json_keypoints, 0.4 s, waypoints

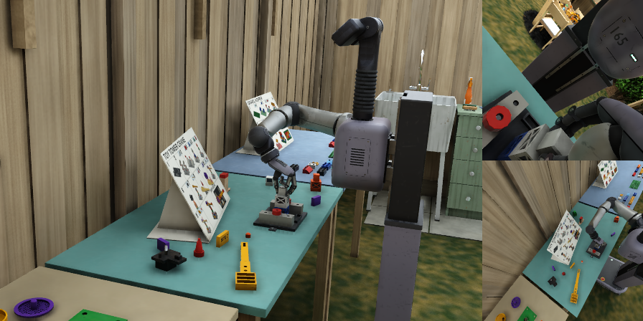R 277 19 101, 2 1 -100, -100 2 -2, 19, tips 13 20 104, 20 51 104, 6 51 104, -8 35 47. Base. Camera -131 1742 651, 30 -92 -25, -95 -32 4
{"arm": {"points": [274.4, 18.0, 221.3, 296.2, 18.7, 101.7, 257.7, 19.4, 100.9], "thumb": [12.9, 19.8, 104.2], "index": [20.1, 51.1, 104.2], "middle": [5.9, 50.9, 104.3], "ring": [-8.1, 35.2, 47.1]}, "base": [0.0, 0.0, 0.000]}

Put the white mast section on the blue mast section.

{"arm": {"points": [276.9, 18.1, 220.3, 291.2, 19.1, 100.6, 267.4, 19.5, 100.1], "thumb": [15.0, 43.3, 97.2], "index": [18.6, 42.3, 101.7], "middle": [5.0, 41.5, 100.1], "ring": [-8.1, 34.7, 47.9]}, "base": [-0.1, 0.1, 0.000]}
